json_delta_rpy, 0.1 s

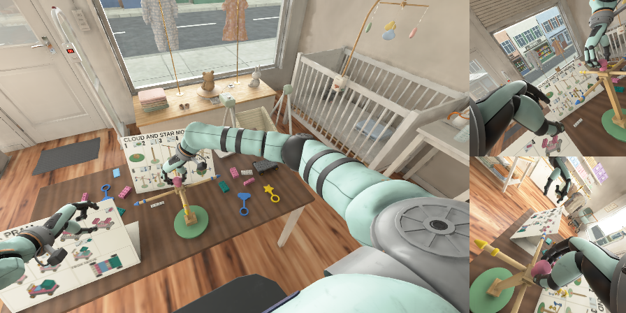R 509 -16 329, 1 0 -100, 22 98 0, 25, tips 13 19 104, 20 56 105, 5 57 105. L 449 220 361, 23 -37 -90, -92 21 -32, 28, tips 12 -11 105, 13 -67 105, 5 -37 62. Base. Head -25 46. Camera 67 -32 858, 63 -29 -72, -42 -91 0

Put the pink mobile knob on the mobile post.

{"right": {"position": {"x": 0.2, "y": 0.5, "z": -1.5}, "grip": 0.13}}
